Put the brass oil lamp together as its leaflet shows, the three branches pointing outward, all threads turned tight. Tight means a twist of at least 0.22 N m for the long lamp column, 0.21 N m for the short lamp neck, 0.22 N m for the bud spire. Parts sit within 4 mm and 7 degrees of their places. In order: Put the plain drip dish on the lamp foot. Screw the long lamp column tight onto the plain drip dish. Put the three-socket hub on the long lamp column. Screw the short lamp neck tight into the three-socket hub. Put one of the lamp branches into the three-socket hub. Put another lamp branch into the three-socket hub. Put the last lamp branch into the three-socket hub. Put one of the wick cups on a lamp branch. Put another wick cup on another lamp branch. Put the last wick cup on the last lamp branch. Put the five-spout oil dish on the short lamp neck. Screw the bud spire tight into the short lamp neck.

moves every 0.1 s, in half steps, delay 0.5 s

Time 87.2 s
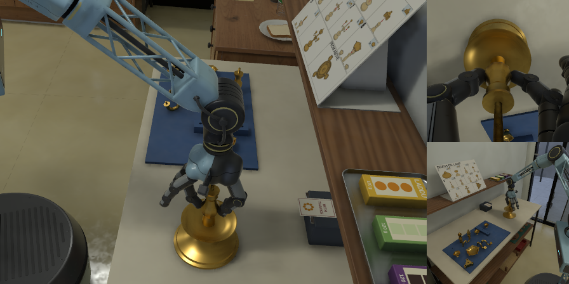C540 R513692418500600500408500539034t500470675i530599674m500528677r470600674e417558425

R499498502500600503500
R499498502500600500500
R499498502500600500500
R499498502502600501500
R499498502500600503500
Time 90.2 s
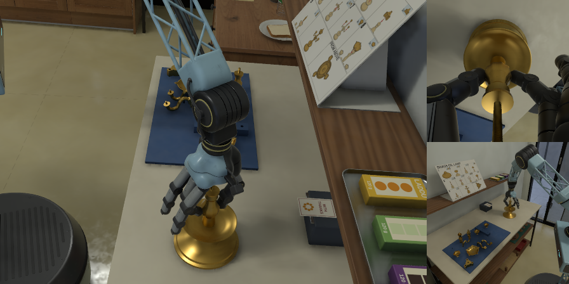C540 R513692419500600500404500472034t500470675i530595676m500527677r470595677e450558492

R498498499500528500500
hold
R497498498500500500500
hold
hold
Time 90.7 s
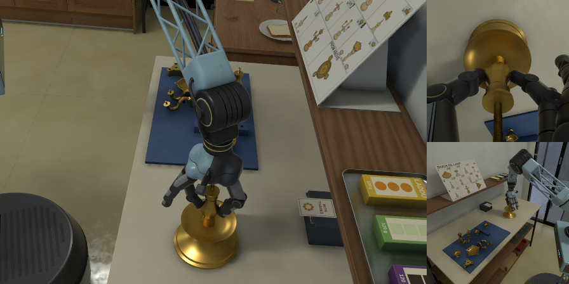C540 R513692419500600500412500548034t500470675i530595676m500527677r470595677e454564499

Rt500518494m500473490
Rt500502500m500497500
Rt500499500m500500501
R498498499500494500500m500501500
R497500500500472500500t500500499
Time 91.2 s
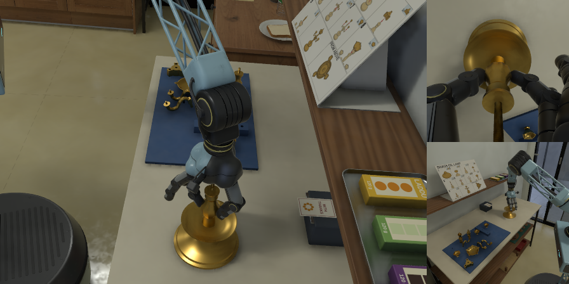C540 R513692419500600500416500555034t500470675i530595676m500527677r470595677e454564499

R497500500500444500500t500500499m500500499
R497500500500422500500t500496499m500503499
R497500500500412500500t500494500i500514492m500507500r500515492
R499498502500408500500t500493500i500517491m500506500r500522487
R498498499501408498500t500496501i500517490r500522486
R500500500501408498500t500499501i500515490r500514490
